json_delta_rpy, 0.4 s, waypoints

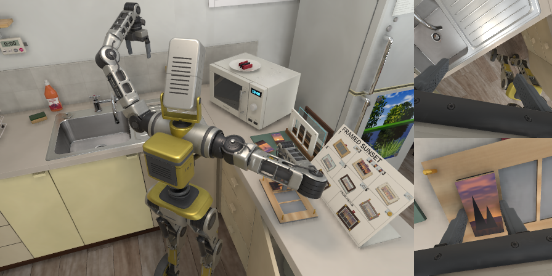R 265 -391 30, -2 -6 -100, -77 -63 5, 55. L 340 442 500, 0 0 -100, 0 -100 0, 110. Base. Camera -713 -527 1007, 70 39 -60, 48 -88 -1

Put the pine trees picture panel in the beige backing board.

{"right": {"position": {"x": -0.1, "y": 1.6, "z": -2.0}, "rotation": {"roll": 2.5, "pitch": -0.8, "yaw": -0.1}, "grip": 0.41}, "left": {"position": {"x": -0.1, "y": 0.0, "z": 0.0}}}
